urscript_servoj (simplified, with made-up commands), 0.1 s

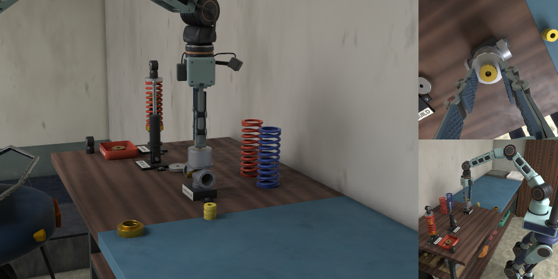R joints 24 50 40 76 -32 66 -145, 626 -1 145, 1 1 -100, -26 -96 -1, 38. Torso joints 352. Base. Camera 173 -1177 441, 37 90 -24, 93 -37 1
servoj([0.4148, 0.8646, 0.7034, 1.3238, -0.5628, 1.1473, -2.5350])
rq_move(185)
set_torso([0.352])
set_base([0.000, 0.000, 0.0000])

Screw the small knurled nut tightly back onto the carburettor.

servoj([0.4438, 0.8784, 0.7570, 1.3328, -0.6118, 1.1536, -2.7869])
rq_move(184)
